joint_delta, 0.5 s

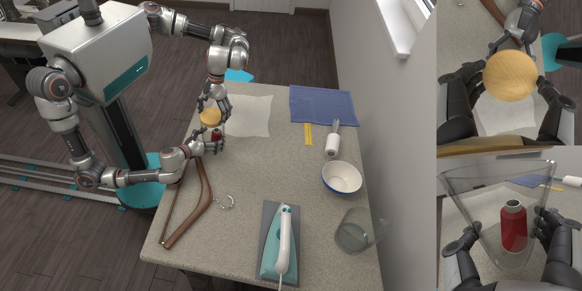R joints 8 15 -28 97 -96 48 -159, 490 48 79, 29 93 -21, 96 -29 0, 93, tips 0 -59 145, 23 50 146, 0 51 146, -23 51 146. L joints 71 27 -64 101 -99 98 -113, 488 53 201, -1 -23 -97, -100 3 0, 92, tips 0 57 145, 23 -48 147, 0 -52 147, -23 -48 147. Torso joints 680. Camera 903 -618 944, -33 56 -76, 88 48 -3

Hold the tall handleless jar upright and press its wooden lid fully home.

R500500501499502500499485t500528500i500484499m500482499r500483499 L486503492498487486492485t500471498i500515499m500519500r500516499
